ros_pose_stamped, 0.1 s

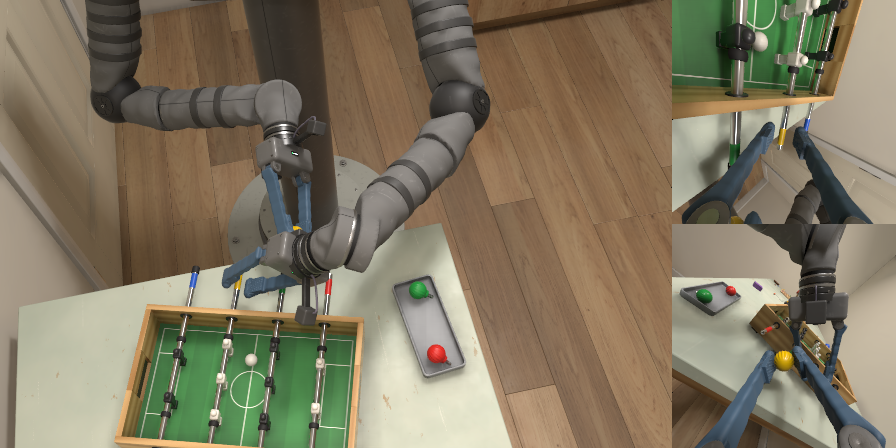R 514 56 87, 97 17 -18, 25 -58 78, 26. L 596 -28 73, -5 -74 -67, -4 -67 74, 30. Camera 1111 200 1143, -50 -6 -86, -3 100 -5
right_pose: {position: {x: 0.5144, y: 0.0560, z: 0.0869}, orientation: {x: 0.658, y: 0.398, z: 0.596, w: 0.231}}
right_gripper: {position: 0.0256}
left_pose: {position: {x: 0.5960, y: -0.0282, z: 0.0726}, orientation: {x: 0.913, y: -0.029, z: -0.015, w: 0.407}}
left_gripper: {position: 0.0297}

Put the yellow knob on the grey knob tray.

right_pose: {position: {x: 0.5255, y: 0.0946, z: 0.0934}, orientation: {x: 0.683, y: 0.423, z: 0.580, w: 0.135}}
right_gripper: {position: 0.0005}
left_pose: {position: {x: 0.6088, y: -0.0144, z: 0.1137}, orientation: {x: 0.913, y: -0.029, z: -0.014, w: 0.407}}
